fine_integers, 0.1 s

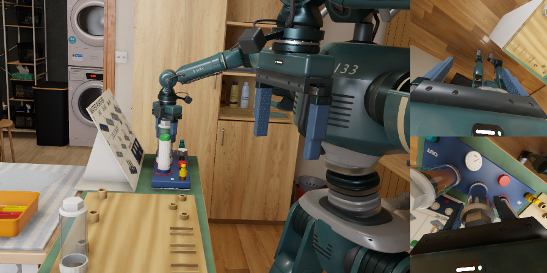R 211 -666 135, 0 -1 -100, -35 94 -1, 67. L 362 207 374, 0 0 -100, 0 -100 0, 110. Base. Camera 713 658 515, -43 -87 -25, -90 43 7
21084,-66555,13525,-5554,30900,-105,6659,36211,20696,37404,31411,24,8,11000,0,0,0

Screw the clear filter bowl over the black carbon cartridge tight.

21024,-66578,13530,-12981,28666,-123,6658,36203,20686,37433,31411,25,13,11000,2,3,2
